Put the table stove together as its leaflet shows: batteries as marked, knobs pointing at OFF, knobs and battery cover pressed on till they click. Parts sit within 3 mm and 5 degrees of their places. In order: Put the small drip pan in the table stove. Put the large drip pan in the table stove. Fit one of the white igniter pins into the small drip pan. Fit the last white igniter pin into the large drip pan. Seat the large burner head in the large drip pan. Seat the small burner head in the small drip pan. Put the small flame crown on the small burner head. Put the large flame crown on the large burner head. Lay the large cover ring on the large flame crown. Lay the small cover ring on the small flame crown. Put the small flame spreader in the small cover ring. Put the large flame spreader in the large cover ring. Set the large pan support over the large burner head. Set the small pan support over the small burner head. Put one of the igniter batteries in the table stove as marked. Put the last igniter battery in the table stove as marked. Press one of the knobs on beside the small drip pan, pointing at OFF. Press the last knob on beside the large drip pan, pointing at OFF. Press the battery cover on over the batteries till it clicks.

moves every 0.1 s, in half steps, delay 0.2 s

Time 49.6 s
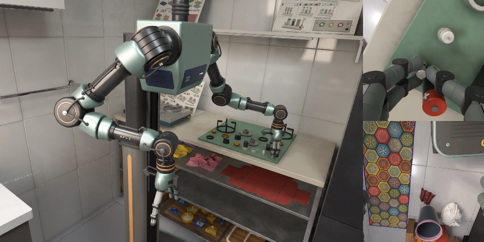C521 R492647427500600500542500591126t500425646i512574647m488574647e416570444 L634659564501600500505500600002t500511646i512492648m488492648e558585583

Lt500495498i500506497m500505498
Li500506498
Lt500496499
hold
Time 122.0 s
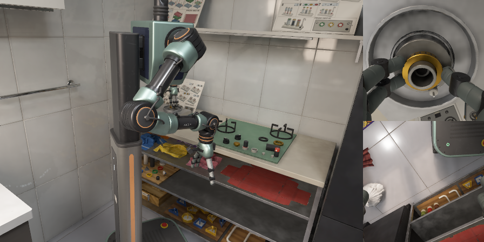C521 R529647485500600500457500590126t500425646i512574647m488574647e468570438 L489642712500600500458500591040t500529645i512472646m488472646e438565655

hold
hold
hold
hold
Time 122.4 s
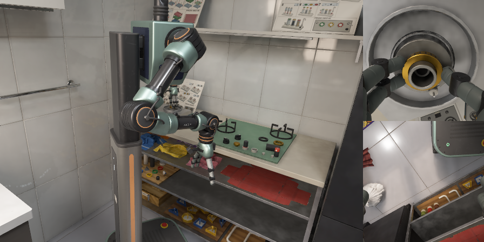C521 R529647485500600500457500590126t500425646i512574647m488574647e468570438 L489642712500600500458500591040t500529645i512472646m488472646e437565655

Lt500493499i500506499m500504500
Lt500501500i500501500m500501500
L498496499t500501500i500498500m500498500
Lt500502500i500497500m500497500
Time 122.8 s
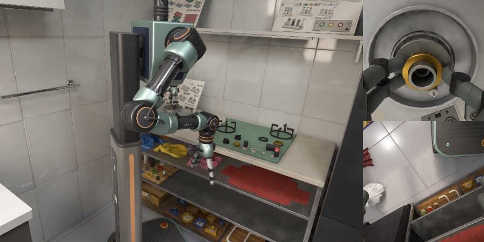C521 R529647485500600500457500590126t500425646i512574647m488574647e468570438 L489642712500600500458500591040t500529646i512472646m488472646e437565655

Lt500503500i500496500m500496500
Lt500508500i500492500m500492500
Lt500516500i500485500m500485500
Lt500518500i500482500m500482500
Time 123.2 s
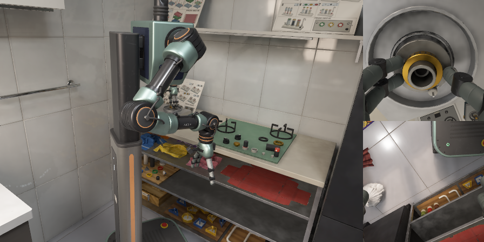C521 R529647485500600500457500591126t500425646i512574647m488574647e468570438 L489642712500600500458500591047t500532646i512468647m488469647e437564655

hold
hold
hold
Li500499500
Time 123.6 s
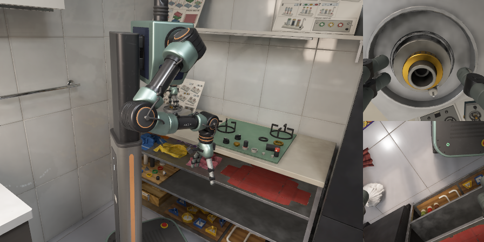C521 R529647485500600500457500590126t500425646i512574647m488574647e468570438 L489641712500600500458500591082t500550646i512451647m488452647e437564655

L500494497
L500484497
L500470497
L500458497
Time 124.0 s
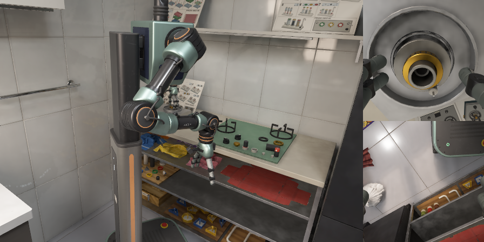C521 R529647485500600500457500590126t500425646i512574647m488574647e468570438 L489641712500600500458500591084t500551646i512449647m488450647e437564655

L500454497
L500462497498500499500
L501476498
L501488498
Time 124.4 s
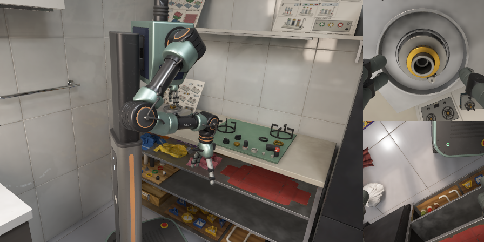C521 R529647485500600500457500590126t500425646i512574647m488574647e468570438 L489633712500600500458499591085t500551646i512449647m488450647e434560657

hold
hold
hold
B503497494
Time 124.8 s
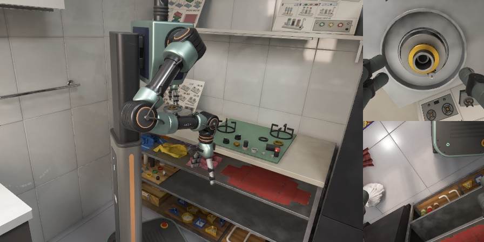C521 R529647485500600500457500591126t500425646i512574647m488574647e468570438 L489631712500600500458500591085t500551646i512449647m488450647e433557658

B508493483
B515487469
B521482457
B526476446
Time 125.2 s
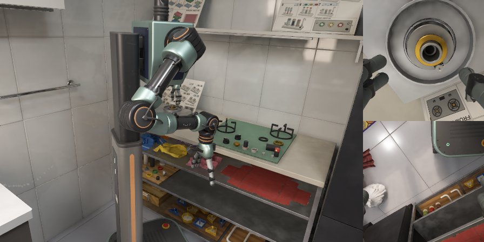C521 R530647482501600500460500592126t500425646i512574647m488574647e468570437 L496631710501600499461501592085t500551646i512449647m488450647e437557658

B530472437
B533468429
B536466423
B537465420
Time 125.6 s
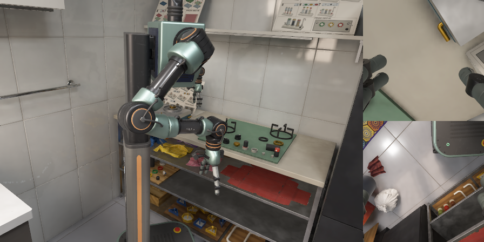C521 R536647468500600500475500597126t500425646i512574647m488574647e467570433 L540631698500600499476501597085t500551646i512449647m488450647e468557657

B537465420
B537464419
B535466424
B533468428
